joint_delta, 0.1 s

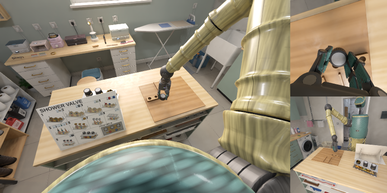R joints 132 29 10 118 -67 -30 77, 622 -309 955, -1 -1 -100, 47 88 -2, 46. Torso joints 772. Base. Head -16 50. Camera 124 -22 1615, 61 -17 -77, -27 -96 0

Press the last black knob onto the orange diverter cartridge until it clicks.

R485459553479539482519490 T498 B500500500
